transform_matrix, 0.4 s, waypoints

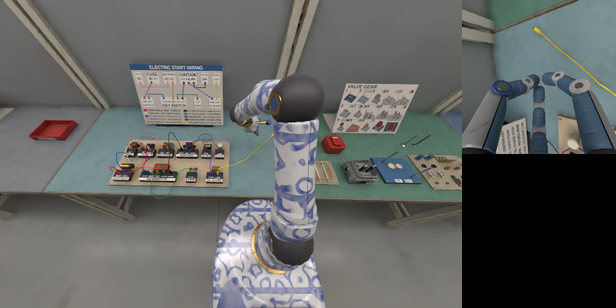R 599 17 171, 46 -41 -78, -59 52 -62, 8, tips 0 -8 147, 12 7 147, -12 7 146. Base. Head 0 55. Camera 12 151 771, 57 0 -82, 0 -100 0
matrix: -0.664 -0.587 0.463 0.599 -0.748 0.520 -0.413 0.017 0.002 -0.620 -0.784 0.171; gripper: 0.008; thumb: 0.000 -0.008 0.147; index: 0.012 0.007 0.147; middle: -0.012 0.007 0.146
base: 0.000 0.000 0.000
head: 0.000 0.960

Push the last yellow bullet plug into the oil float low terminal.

matrix: -0.682 -0.451 0.575 0.650 -0.731 0.421 -0.537 -0.081 0.000 -0.787 -0.617 0.049; thumb: 0.000 -0.008 0.146; index: 0.012 0.008 0.147
